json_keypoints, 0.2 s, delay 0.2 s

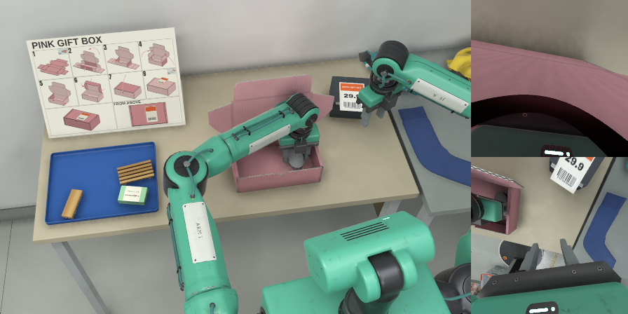R 588 -273 197, 0 0 -100, 34 -94 0, 45. L 632 -86 22, 0 0 -100, -10 -100 0, 51. Base. Camera -208 282 1286, 57 -13 -81, -24 -97 -1
{"right": {"points": [588.2, -272.8, 316.5, 577.2, -242.3, 196.5, 598.9, -303.1, 196.5]}, "left": {"points": [631.7, -86.0, 141.8, 628.6, -121.6, 21.8, 635.3, -51.0, 21.7]}, "base": [0.0, 0.0, 0.000]}

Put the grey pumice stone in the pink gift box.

{"right": {"points": [588.2, -272.7, 316.5, 577.1, -242.4, 196.5, 598.9, -303.1, 196.5]}, "left": {"points": [631.5, -85.9, 138.8, 627.7, -129.0, 18.9, 635.9, -43.5, 18.7]}, "base": [0.1, -0.1, 0.000]}
